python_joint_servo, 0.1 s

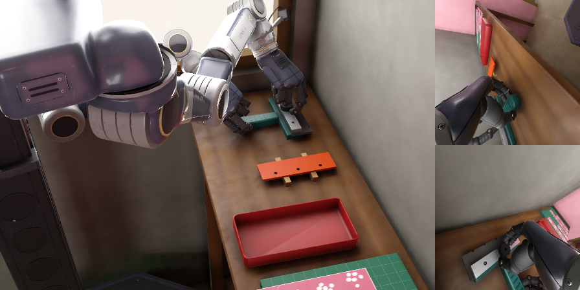R joints -48 60 1 32 -36 -107 109, 507 97 849, 0 -1 -100, 38 -93 1, 34, tips 15 22 124, 24 71 125, 6 71 125, -10 40 66, -22 39 59. L joints -9 -11 10 117 39 -75 -111, 399 115 822, 65 2 -76, 10 99 11, 27, tips 16 -26 124, 24 -67 125, 6 -67 125, -10 -43 56, -22 -42 51. Torso joints 572. Base. Camera -40 -807 1638, 28 70 -66, 92 -40 -3
right.servo_j([-0.841, 1.046, 0.024, 0.565, -0.630, -1.867, 1.903])
right.gripper.move(0.034)
right.move_thumb(0.015, 0.022, 0.124)
right.move_index(0.024, 0.071, 0.125)
right.move_middle(0.006, 0.071, 0.125)
right.move_ring(-0.010, 0.040, 0.066)
right.move_little(-0.022, 0.039, 0.059)
left.servo_j([-0.155, -0.195, 0.173, 2.042, 0.674, -1.316, -1.942])
left.gripper.move(0.027)
left.move_thumb(0.016, -0.026, 0.124)
left.move_index(0.024, -0.067, 0.125)
left.move_middle(0.006, -0.067, 0.125)
left.move_ring(-0.010, -0.043, 0.056)
left.move_little(-0.022, -0.042, 0.051)
torso.move(0.572)
base.move(0.000, 0.000, 0.000)

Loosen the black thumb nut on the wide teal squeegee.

right.servo_j([-0.839, 1.034, 0.023, 0.589, -0.626, -1.862, 1.882])
right.gripper.move(0.027)
right.move_thumb(0.015, 0.028, 0.124)
right.move_index(0.024, 0.065, 0.125)
right.move_middle(0.006, 0.065, 0.125)
right.move_little(-0.021, 0.039, 0.059)
left.servo_j([-0.156, -0.195, 0.172, 2.042, 0.673, -1.317, -1.942])
left.gripper.move(0.012)
left.move_thumb(0.017, -0.059, 0.111)
left.move_index(0.022, -0.050, 0.119)
left.move_middle(0.005, -0.050, 0.118)
left.move_little(-0.021, -0.041, 0.051)
